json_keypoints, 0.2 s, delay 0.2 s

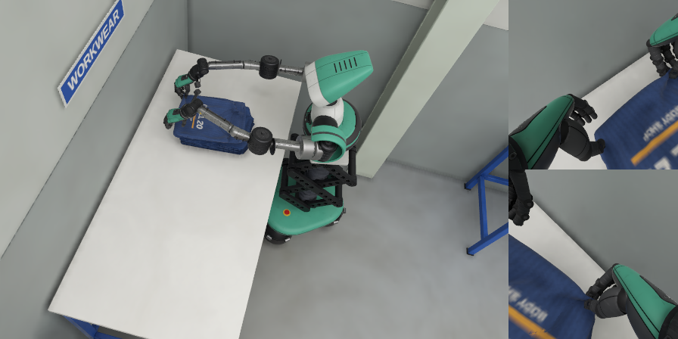R 768 -96 915, -5 6 -100, 99 12 -4, 1, tips 16 35 126, 21 51 126, 5 52 126, -13 48 122, -27 49 110. L 753 110 950, -5 -6 -100, -99 11 4, 40, tips 15 -19 124, 21 -74 126, 4 -74 126, -12 -75 121, -28 -77 109. Base. Camera 431 1340 2623, -4 -53 -85, -99 -12 12
{"right": {"points": [773.9, -102.6, 1034.8, 757.9, -97.2, 915.6, 779.0, -94.7, 914.7], "thumb": [15.6, 35.1, 125.9], "index": [21.1, 51.0, 125.9], "middle": [5.4, 51.8, 125.9], "ring": [-13.2, 48.3, 121.6], "little": [-27.1, 49.0, 109.7]}, "left": {"points": [758.9, 117.0, 1069.5, 723.0, 112.7, 951.2, 782.4, 106.3, 948.6], "thumb": [15.2, -19.2, 124.2], "index": [20.9, -73.8, 125.7], "middle": [3.9, -74.2, 125.6], "ring": [-12.4, -74.7, 121.5], "little": [-27.5, -76.8, 109.5]}, "base": [0.0, 0.0, 0.000]}

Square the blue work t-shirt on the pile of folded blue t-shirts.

{"right": {"points": [773.9, -102.7, 1035.0, 758.7, -97.1, 915.7, 778.5, -94.8, 914.9], "thumb": [19.5, 72.9, 108.2], "index": [19.0, 30.8, 116.4], "middle": [5.1, 41.5, 120.2], "ring": [-12.9, 47.4, 121.2], "little": [-27.0, 49.0, 109.7]}, "left": {"points": [724.0, 117.1, 1086.3, 683.5, 113.9, 968.8, 747.7, 106.4, 964.7], "thumb": [15.2, -17.2, 124.2], "index": [20.9, -76.8, 125.7], "middle": [3.9, -77.2, 125.6], "ring": [-12.4, -77.7, 121.5], "little": [-27.5, -79.8, 109.5]}, "base": [-0.1, 0.0, 0.000]}
